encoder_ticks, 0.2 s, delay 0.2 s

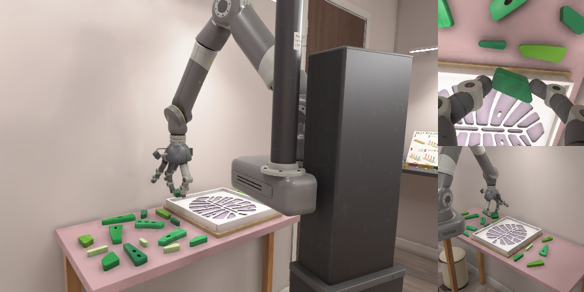R joints -31 31 -4 117 -6 37 -3, 487 225 969, 2 1 -100, 95 31 2, 47, tips 0 -36 176, 30 124 157, 0 34 179, -30 125 157. Torso joints 858. Base. Camera -535 515 1259, 91 -41 -12, -41 -91 1
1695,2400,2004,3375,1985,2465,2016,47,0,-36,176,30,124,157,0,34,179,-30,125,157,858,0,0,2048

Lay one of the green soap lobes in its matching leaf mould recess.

1739,2358,1884,3469,2095,2427,2244,32,0,-31,175,30,128,154,0,25,177,-30,127,154,858,0,0,2048
